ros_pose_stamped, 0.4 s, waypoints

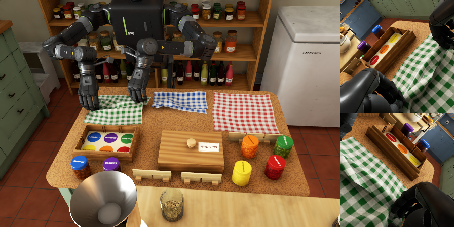R 623 -97 875, 3 1 -100, 98 21 3, 17, tips 15 31 124, 21 64 126, 4 64 125, -13 65 122, -28 66 109. L 611 88 910, 1 0 -100, -96 29 -1, 0, tips 16 -49 119, 22 -53 125, 4 -52 124, -13 -48 122, -28 -50 109. Base. Camera 1470 339 1590, -75 -10 -66, -10 99 -3
right_pose: {position: {x: 0.6232, y: -0.0968, z: 0.8752}, orientation: {x: 0.629, y: 0.778, z: 0.012, w: 0.008}}
right_gripper: {position: 0.0173}
right_thumb: {thumb_x: 0.0150, thumb_y: 0.0314, thumb_z: 0.1236}
right_index: {index_x: 0.0213, index_y: 0.0637, index_z: 0.1255}
right_middle: {middle_x: 0.0040, middle_y: 0.0638, middle_z: 0.1252}
right_ring: {ring_x: -0.0128, ring_y: 0.0648, ring_z: 0.1218}
right_little: {little_x: -0.0276, little_y: 0.0662, little_z: 0.1093}
left_pose: {position: {x: 0.6111, y: 0.0877, z: 0.9101}, orientation: {x: -0.597, y: 0.802, z: -0.002, w: 0.002}}
left_gripper: {position: 0.0000}
left_thumb: {thumb_x: 0.0159, thumb_y: -0.0492, thumb_z: 0.1195}
left_index: {index_x: 0.0222, index_y: -0.0533, index_z: 0.1251}
left_middle: {middle_x: 0.0041, middle_y: -0.0517, middle_z: 0.1240}
left_ring: {ring_x: -0.0126, ring_y: -0.0479, ring_z: 0.1219}
left_little: {little_x: -0.0276, little_y: -0.0505, little_z: 0.1095}
base: {forward: 0.0000, left: 0.0000, turn_left: 0.000}

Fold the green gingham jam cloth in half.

right_pose: {position: {x: 0.6186, y: -0.0961, z: 0.8722}, orientation: {x: 0.629, y: 0.778, z: 0.012, w: 0.007}}
right_gripper: {position: 0.0385}
right_thumb: {thumb_x: 0.0163, thumb_y: 0.0163, thumb_z: 0.1247}
right_index: {index_x: 0.0213, index_y: 0.0699, index_z: 0.1255}
right_middle: {middle_x: 0.0040, middle_y: 0.0741, middle_z: 0.1250}
right_ring: {ring_x: -0.0119, ring_y: 0.0736, ring_z: 0.1216}
right_little: {little_x: -0.0276, little_y: 0.0724, little_z: 0.1093}
left_pose: {position: {x: 0.6111, y: 0.0878, z: 0.9101}, orientation: {x: -0.597, y: 0.802, z: -0.002, w: 0.002}}
left_gripper: {position: 0.0004}
left_thumb: {thumb_x: 0.0181, thumb_y: -0.0645, thumb_z: 0.1111}
left_index: {index_x: 0.0201, index_y: -0.0386, index_z: 0.1180}
left_middle: {middle_x: 0.0047, middle_y: -0.0457, middle_z: 0.1209}
left_ring: {ring_x: -0.0126, ring_y: -0.0478, ring_z: 0.1219}
left_little: {little_x: -0.0276, little_y: -0.0504, little_z: 0.1095}
base: {forward: -0.0001, left: 0.0001, turn_left: 0.000}
